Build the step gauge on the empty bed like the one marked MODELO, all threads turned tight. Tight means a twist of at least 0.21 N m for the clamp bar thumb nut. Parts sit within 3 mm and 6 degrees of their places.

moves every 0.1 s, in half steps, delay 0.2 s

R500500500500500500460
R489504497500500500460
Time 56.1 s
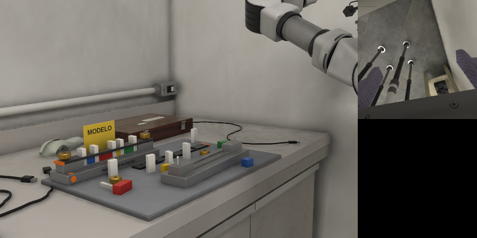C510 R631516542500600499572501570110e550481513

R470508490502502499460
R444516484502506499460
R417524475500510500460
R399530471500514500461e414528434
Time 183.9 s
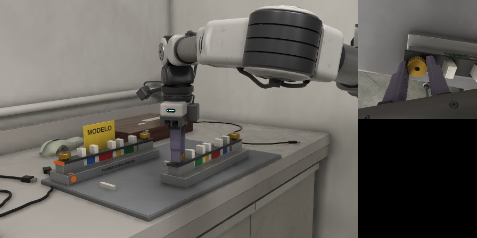C510 R495564467500600500543500590027e530502384

R498500501498612501500
R498500501498612501500e497516499
R498500501500612500500
R498500501500612500500e497518499
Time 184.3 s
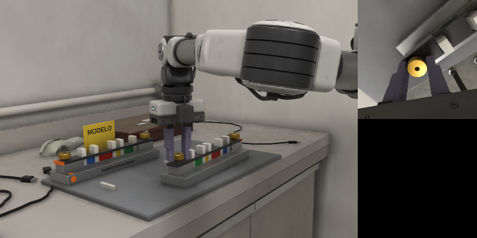C510 R495564467500600500596500527027e529506384

R498500501498612501500
R500500500498610501500e496514502
R501500502500610500500e498510501
R500500500500612500500
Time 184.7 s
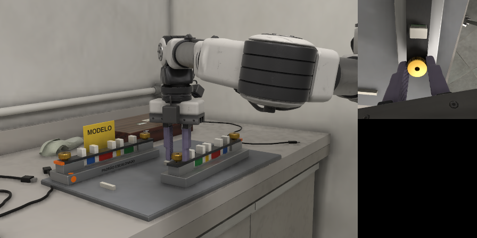C510 R495564467500600500585499447027e528510384

R500500500500612500500e498514501
R500500500500612500500
R500500500498612501500e499512498
R500500500498612501500
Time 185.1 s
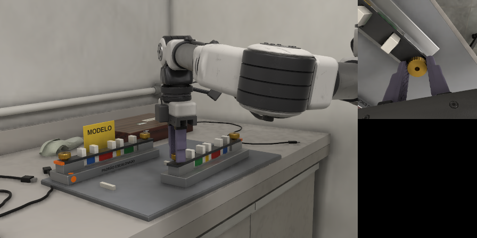C510 R495564467501600500517500401027e528513384

R500500500500612500500e501510497
R502500499500612500500
R501500497498604501500e500506500
R501500497498566501500
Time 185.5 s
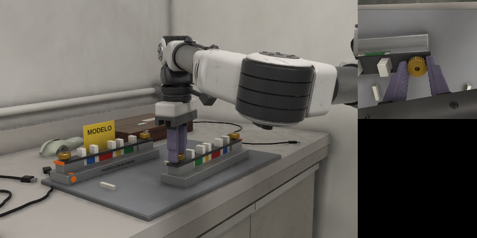C510 R495564468500600500437500422027e528516384

hold
hold
hold
R499500498498490501512
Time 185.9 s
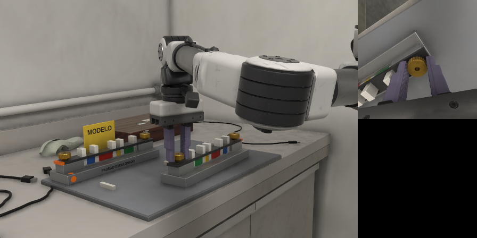C510 R495564468500600501418501443027e528517384

R499500498500474500500
R499500498500436500500
R501500497500400500500e502488499
R501500497500384500500
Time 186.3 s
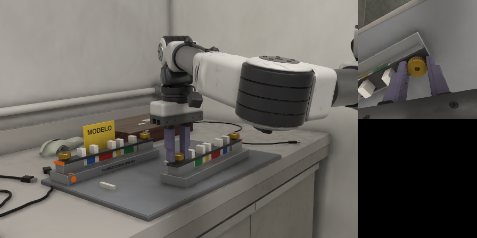C510 R495564468500600501433501426027e528517384

R500498500500382500500e502480499
R501500502500382500500
R500500500502382499500e501484502
R500500500502382499500
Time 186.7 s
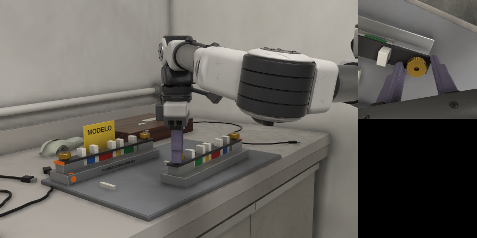C510 R495564467500600500515500401039e528513384

R500500500502382499500e501484502
R501500502502382499500
R500500500500382500500e501484502
R500500500500382500500e503478501
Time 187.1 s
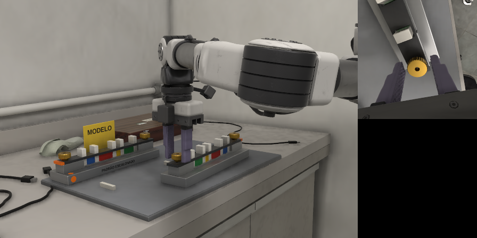C510 R495564468500600500586500449039e528510384

R500500500500382500500
R500500500502382499500e502480504
R500500500502382499500
R500500500500382500500e503480501
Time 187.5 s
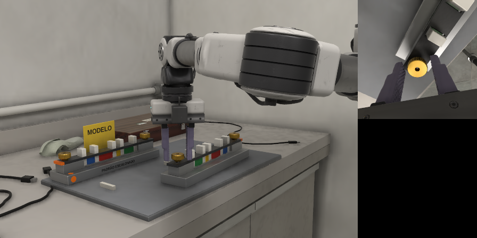C510 R495564468500600500594500535039e529506384

R500500500500382500500e504476503
R500500500502382499500
R500500500502382499500e505476502
R500500500500382500500
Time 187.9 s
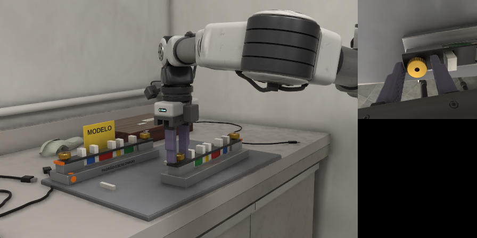C510 R495564467500600500532500595039e530502384

R500500500500382500500e505472504
R501500502503382501500
R500500500503382501500e506474504
R500500500502382499500
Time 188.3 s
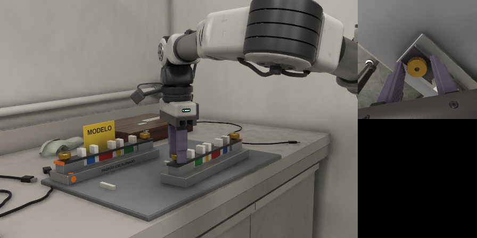C510 R495564468500600500446500584039e531496385

R500500500500390500461e506468508
R500500500500422500500
R500500500500458500500
R500500500502484499500
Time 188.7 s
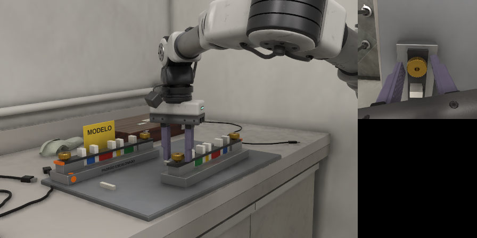C510 R495564467500600500403500524038e532490387

R500500500
R500500500500500500500
hold
hold
hold
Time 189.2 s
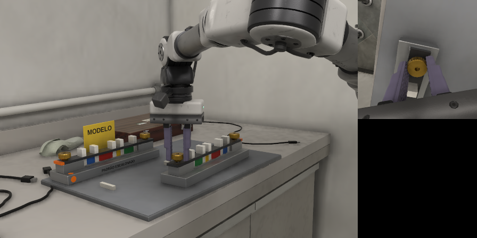C510 R495564467500600500401500516027e532490387

R500500500500548500500e498508496
R500500500498594501500
R500500500498610501500
R500500500500612500500e495530494
R500500500500612500500
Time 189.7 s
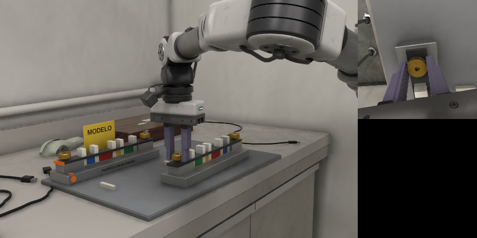C510 R495564467500600500425500566027e531494386

R500500500498612501500e495522498
R498500501498614501500
R498500501500614500500e496522497
R498500501500612500500
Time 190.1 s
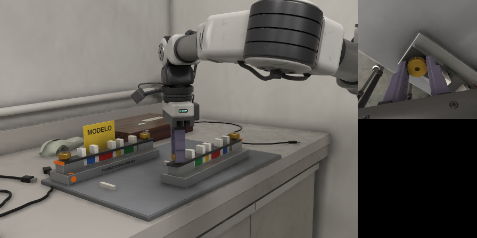C510 R495564467500600500500500600027e530500384

R498500501498612501500e496520497
R498500501498612501500
R498500501498612501500e496518500
R498500501500612500500
